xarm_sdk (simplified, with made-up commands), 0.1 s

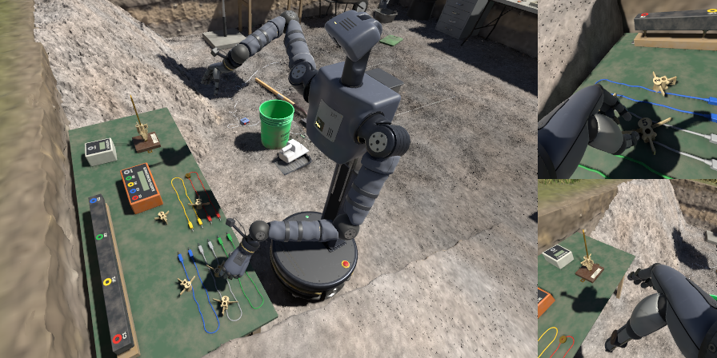R 369 -519 1153, 45 4 -89, 9 -100 1, 96, tips 15 -12 123, 21 106 124, 4 106 125, -13 107 122, -28 104 102. L 626 140 800, 27 -34 -90, -79 -62 0, 11, tips 15 -29 125, 15 -65 125, 6 -44 74, -10 -40 66, -22 -39 59. Base. Camera 771 645 1831, -37 -58 -72, -86 50 4
right.set_servo_cartesian([368.6, -519.4, 1153.3, 179.7, -27.0, 5.2])
right.set_gripper_position(850)
right.move_thumb(15.0, -12.0, 123.1)
right.move_index(21.1, 105.7, 124.2)
right.move_middle(4.0, 106.3, 125.3)
right.move_ring(-12.5, 106.7, 121.6)
right.move_little(-28.2, 104.4, 102.2)
left.set_servo_cartesian([625.7, 139.9, 799.9, 179.9, -25.7, -51.8])
left.set_gripper_position(94)
left.move_thumb(14.8, -28.5, 124.6)
left.move_index(15.0, -64.5, 125.0)
left.move_middle(6.5, -43.9, 74.0)
left.move_ring(-10.0, -40.4, 66.2)
left.move_little(-21.7, -39.2, 59.4)
base.move(0.0, 0.0, 0.0)

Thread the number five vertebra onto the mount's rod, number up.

right.set_servo_cartesian([368.8, -519.5, 1153.5, 179.7, -27.0, 5.2])
right.move_ring(-12.6, 106.7, 121.6)
left.set_servo_cartesian([626.7, 140.2, 777.0, 180.0, -25.8, -51.9])
left.set_gripper_position(77)
left.move_thumb(14.8, -31.0, 124.2)
left.move_index(14.7, -65.0, 125.0)
left.move_middle(6.4, -43.8, 74.0)
left.move_ring(-10.0, -40.6, 65.6)
left.move_little(-21.5, -39.2, 59.4)
